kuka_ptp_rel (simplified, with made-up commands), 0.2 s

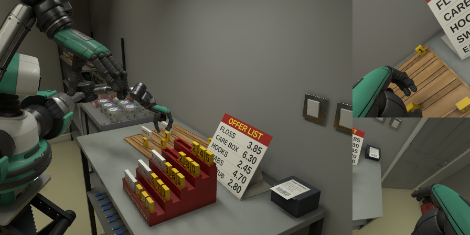R joints 137 45 -66 82 -93 115 -143, 455 -235 499, 0 0 -100, 100 0 0, 96, tips 15 -12 123, 21 106 124, 4 106 125, -13 107 122, -28 104 102. L joints 132 87 -114 118 60 -83 69, 486 425 146, 1 1 -100, -79 -61 -2, 32, tips 15 -23 124, 24 -70 125, 6 -71 125, -10 -40 66, -21 -39 60. Torso joints 217. Base. Camera 698 -833 660, -11 93 -34, 99 11 -1

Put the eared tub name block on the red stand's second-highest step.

R: PTP_REL {A1 0.03, A2 -0.01, A3 0.01, A4 0.04, A5 0.02, A6 0.03, A7 0.05}
L: PTP_REL {A1 -1.56, A2 4.61, A3 1.27, A4 -4.01, A5 -0.64, A6 3.42, A7 -6.61}
L: GRIP(32.5)
